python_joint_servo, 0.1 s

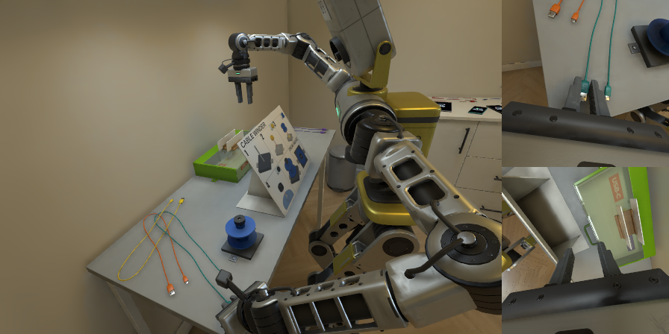R joints 131 38 -111 88 -59 97 -20, 451 -200 327, 0 0 -100, 91 -41 0, 40. L joints 95 104 -128 102 -42 30 -79, 359 442 18, 58 -42 -69, -59 -81 0, 15. Torso joints 383. Base. Camera 184 752 575, 24 -84 -49, -97 -22 -10
right.servo_j([2.281, 0.670, -1.938, 1.541, -1.033, 1.692, -0.349])
right.gripper.move(0.040)
left.servo_j([1.659, 1.811, -2.239, 1.776, -0.736, 0.516, -1.376])
left.gripper.move(0.015)
torso.move(0.383)
base.move(0.000, 0.000, 0.000)

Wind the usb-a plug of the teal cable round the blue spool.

right.servo_j([2.281, 0.671, -1.938, 1.542, -1.033, 1.692, -0.349])
left.servo_j([1.593, 1.845, -2.126, 1.840, -0.831, 0.537, -1.258])
left.gripper.move(0.000)
